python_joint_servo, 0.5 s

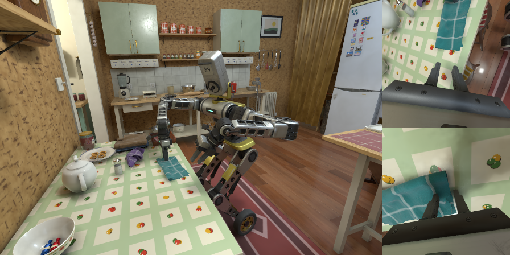R joints 100 4 -109 75 -75 73 76, 470 37 763, 1 4 -100, -14 -99 -4, 36. L joints 118 89 -110 111 109 -64 -83, 430 340 870, 41 -44 -80, -86 9 -50, 29. Torso joints 238. Base. Camera 796 984 1268, -45 -84 -31, -87 48 -4
right.servo_j([1.746, 0.069, -1.894, 1.314, -1.307, 1.282, 1.318])
right.gripper.move(0.036)
left.servo_j([2.064, 1.562, -1.915, 1.943, 1.910, -1.122, -1.447])
left.gripper.move(0.029)
torso.move(0.238)
base.move(0.000, 0.000, 0.000)

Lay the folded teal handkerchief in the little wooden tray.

right.servo_j([1.738, 0.045, -1.893, 1.286, -1.304, 1.283, 1.316])
right.gripper.move(0.020)
left.servo_j([2.064, 1.561, -1.915, 1.942, 1.911, -1.122, -1.448])
